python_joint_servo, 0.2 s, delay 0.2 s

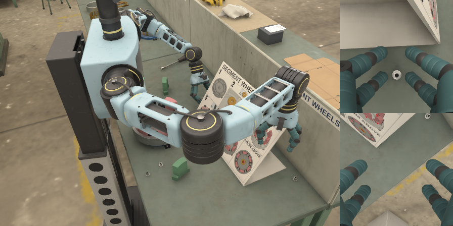R joints 99 54 -98 91 -84 90 -114, 516 -281 249, 0 0 -100, 87 -49 0, 69, tips 19 -42 131, 19 43 131, -19 42 131, -19 -43 131. L joints 27 72 -60 116 85 -44 44, 382 195 54, 13 -53 -84, -97 -24 0, 20, tips 19 18 131, 19 -18 131, -19 -19 131, -19 20 131. Torso joints 775. Base. Camera 175 -873 919, 3 76 -65, 99 -10 -7
right.servo_j([1.730, 0.935, -1.703, 1.581, -1.475, 1.568, -1.993])
right.gripper.move(0.069)
right.move_thumb(0.019, -0.042, 0.131)
right.move_index(0.019, 0.043, 0.131)
right.move_middle(-0.019, 0.042, 0.131)
right.move_ring(-0.019, -0.043, 0.131)
left.servo_j([0.468, 1.261, -1.039, 2.026, 1.483, -0.774, 0.769])
left.gripper.move(0.020)
left.move_thumb(0.019, 0.018, 0.131)
left.move_index(0.019, -0.018, 0.131)
left.move_middle(-0.019, -0.019, 0.131)
left.move_ring(-0.019, 0.020, 0.131)
torso.move(0.775)
base.move(0.000, 0.000, 0.000)

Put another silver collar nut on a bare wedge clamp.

right.move_thumb(0.019, -0.043, 0.131)
right.move_middle(-0.019, 0.043, 0.131)
left.servo_j([0.436, 1.212, -1.063, 1.958, 1.456, -0.736, 0.732])
left.gripper.move(0.018)
left.move_thumb(0.019, 0.017, 0.131)
left.move_index(0.019, -0.017, 0.131)
left.move_middle(-0.019, -0.017, 0.131)
left.move_ring(-0.019, 0.017, 0.131)
